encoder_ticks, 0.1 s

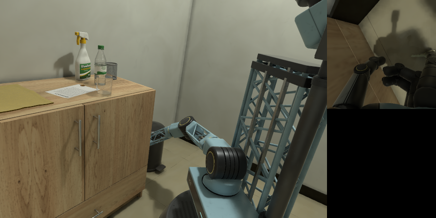R joints 90 95 49 60 -47 31 117, 500 -746 54, 44 -3 -90, -88 -18 -43, 0, tips 0 0 176, 30 120 161, 0 14 133, -30 14 133. Torso joints 8. Camera 470 762 1150, -15 -93 -34, -99 11 12
3074,3133,2608,2735,1509,2406,3383,0,0,0,176,30,120,161,0,14,133,-30,14,133,8

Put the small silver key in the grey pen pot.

3097,3133,2613,2757,1528,2410,3389,0,0,-1,176,30,123,158,0,15,133,-30,14,133,8
